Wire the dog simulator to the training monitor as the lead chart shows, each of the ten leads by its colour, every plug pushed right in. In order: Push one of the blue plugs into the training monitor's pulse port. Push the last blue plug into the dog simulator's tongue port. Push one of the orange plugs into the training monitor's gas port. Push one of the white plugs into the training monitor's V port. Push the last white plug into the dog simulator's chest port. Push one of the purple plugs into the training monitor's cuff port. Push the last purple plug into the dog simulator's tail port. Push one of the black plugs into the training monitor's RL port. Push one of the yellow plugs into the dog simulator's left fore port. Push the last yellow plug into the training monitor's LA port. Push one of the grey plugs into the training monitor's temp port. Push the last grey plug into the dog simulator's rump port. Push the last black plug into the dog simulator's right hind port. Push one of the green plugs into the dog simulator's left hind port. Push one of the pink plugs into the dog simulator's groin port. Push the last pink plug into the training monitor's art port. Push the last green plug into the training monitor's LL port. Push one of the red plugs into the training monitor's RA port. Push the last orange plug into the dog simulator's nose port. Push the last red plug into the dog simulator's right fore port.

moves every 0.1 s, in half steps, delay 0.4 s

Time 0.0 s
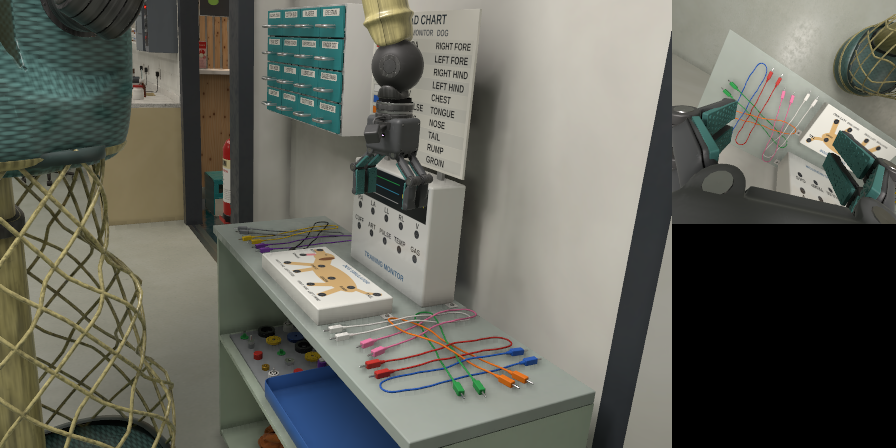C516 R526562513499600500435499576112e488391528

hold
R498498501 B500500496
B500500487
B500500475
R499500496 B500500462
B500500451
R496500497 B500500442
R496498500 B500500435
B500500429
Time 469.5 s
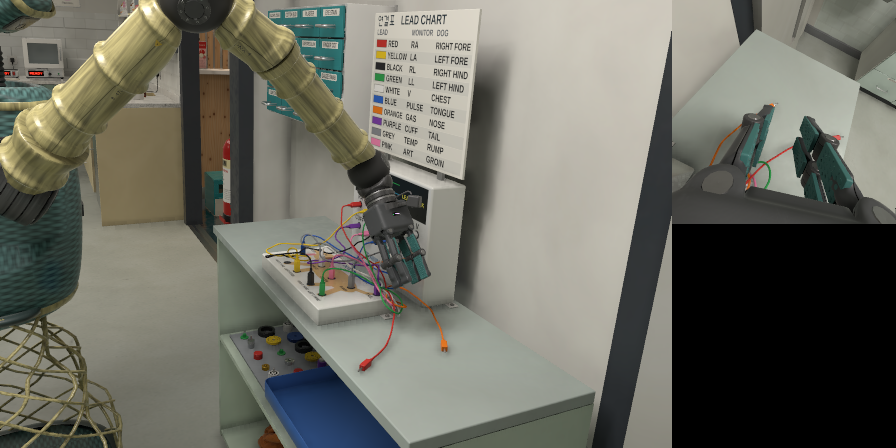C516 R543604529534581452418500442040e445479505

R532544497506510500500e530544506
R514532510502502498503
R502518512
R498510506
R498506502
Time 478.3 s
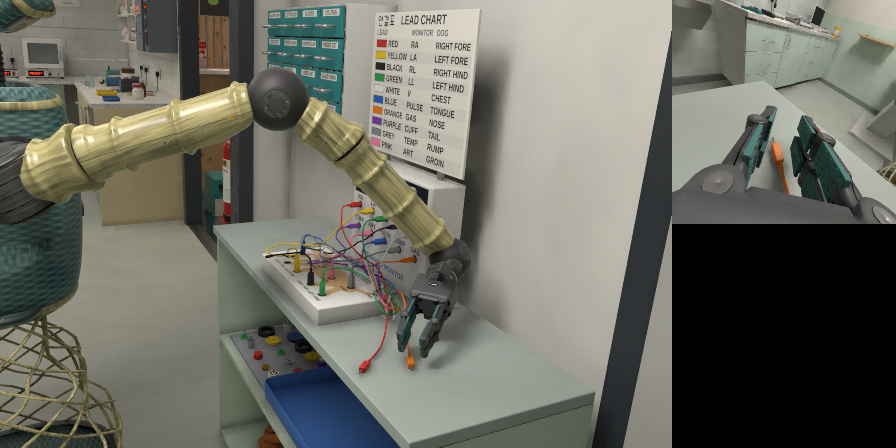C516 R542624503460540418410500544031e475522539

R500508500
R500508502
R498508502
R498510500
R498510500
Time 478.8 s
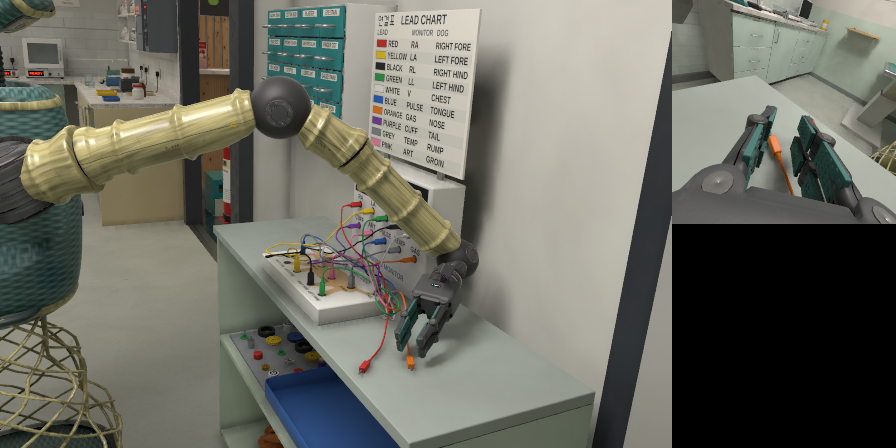C516 R542626505453541422414500551031e476526539

R500510500
R500510502
R498510502
R498508500
R500498500
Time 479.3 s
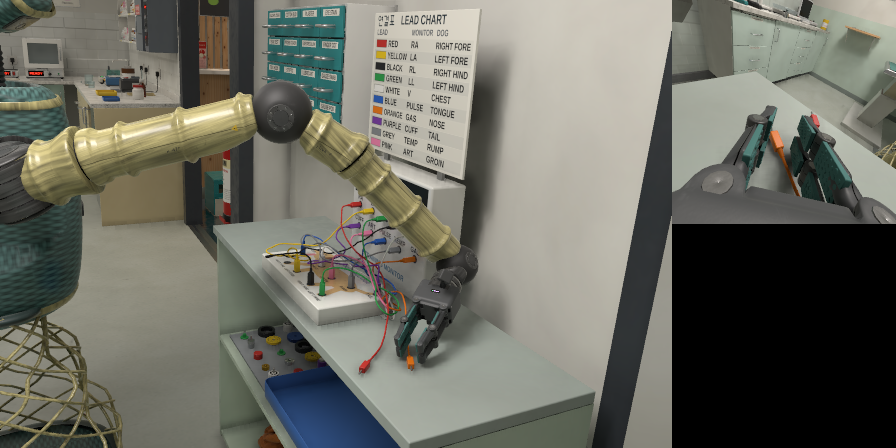C516 R542628505453540422414500551031e477528539

R500498500
hold
hold
hold
hold
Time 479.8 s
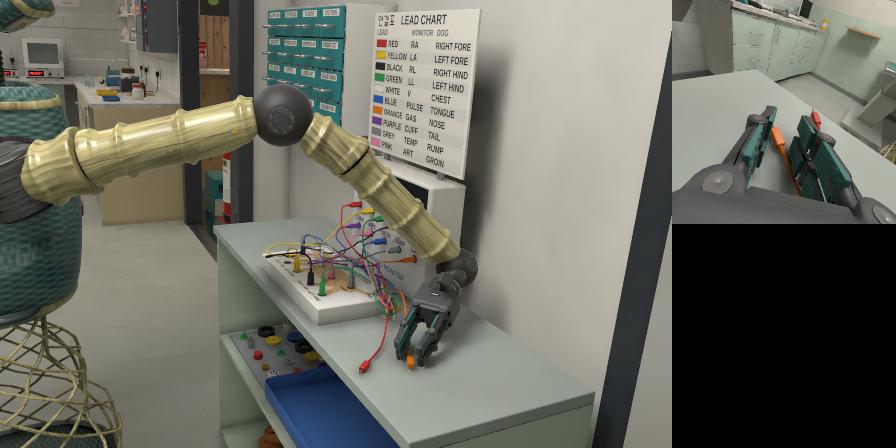C516 R542630505453540421414500551031e477529540

R498498500500500500469
hold
hold
hold
hold
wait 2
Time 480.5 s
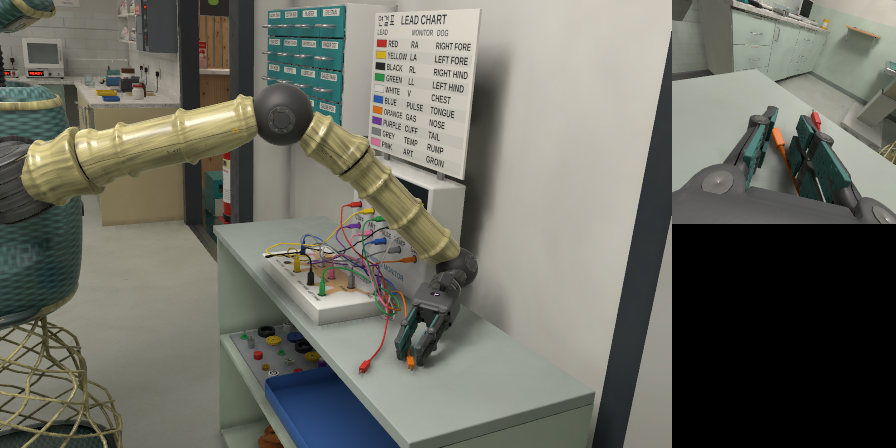C516 R542630505453540422414500551011e477529540

hold
R496486486
R490468474502500498500
R476442478510502496500
R466420491520502496500
R460420513536500495500e449390421
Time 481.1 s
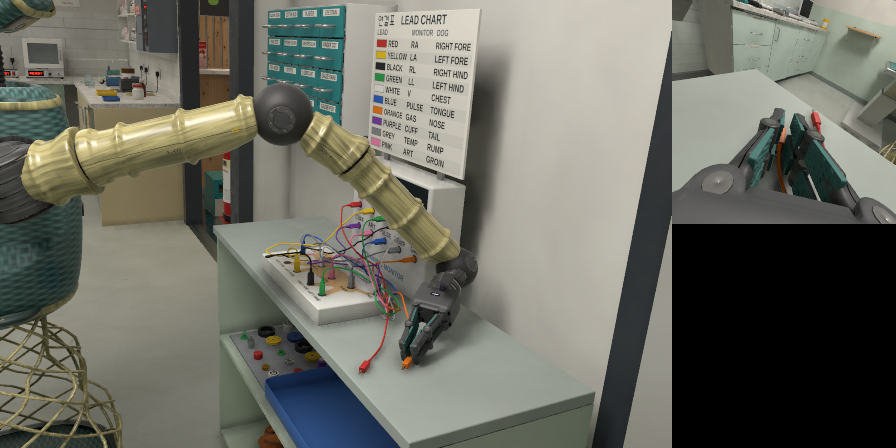C516 R542629504453540421414500551011e477528539

R460432531546502493500e441398403
R463442539550504491500e440416401
R465450543550504491500e440434397
R465454547550506491500
R465456547550508489500
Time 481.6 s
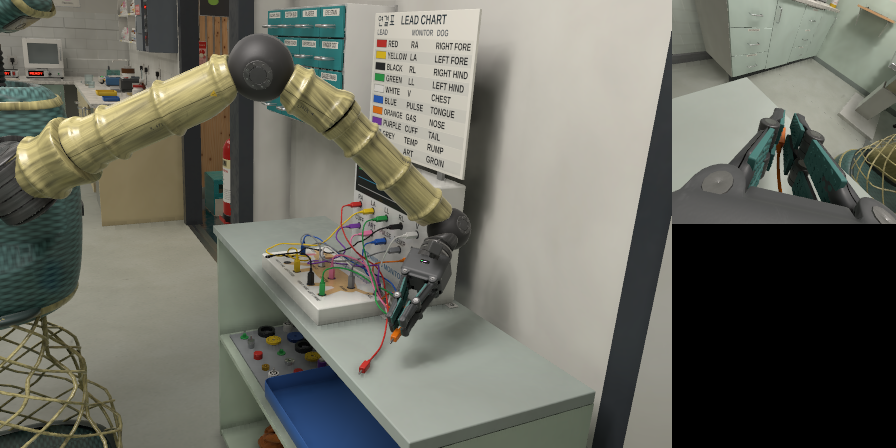C516 R534613503455558432414493550011e469507527

R467460549550508487500
R467462551550510487500
R467464553548512487500e444500387
R467468557548514485500
R467470557548518485500
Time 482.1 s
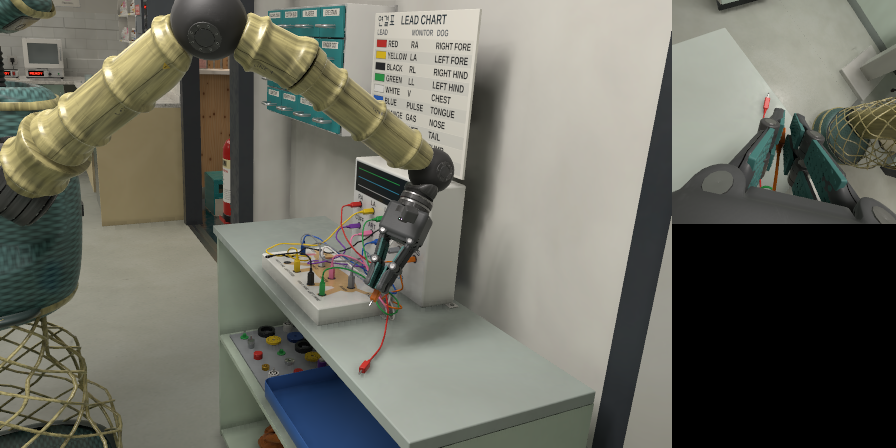C516 R524600516461586468414479547011e452489500

R467470559546520485500
R469474564544522485500
R471478564542522485500e453542409
R477482552534520489500
R483488540524516492500e472492482
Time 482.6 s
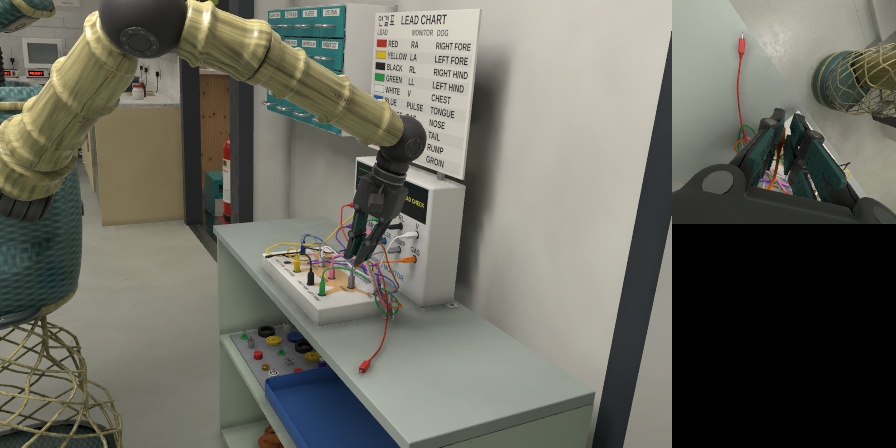C516 R515590533476595518417470547011e433490465

R487492538520514494500e469430542
R487490536516514494500e469402574
R483486546518518490500e467404581
R481488560522526488500e467410585
R481492566524532488500e469428578
